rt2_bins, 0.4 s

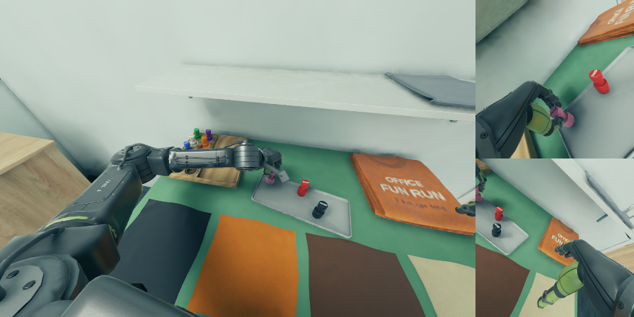R 343 -360 223, 0 0 -100, 100 0 0, 96, tips 15 -12 123, 21 106 124, 4 106 125, -13 107 122, -28 104 102. L 534 30 73, 23 -9 -97, -90 37 -24, 19, tips 16 -28 124, 24 -60 126, 6 -63 125, -10 -43 56, -22 -41 51. Base. Head 18 42. Camera 101 25 512, 71 23 -67, 31 -95 0

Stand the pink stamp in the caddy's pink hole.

0 128 128 128 128 128 128 0 128 128 128 128 128 128 128 128 128 128 128 128 128 128 128 128 144 146 127 128 136 242 128 128 128 128 128 128 128 128 128 128 128 128 128 128 128 128 128 128 128 128
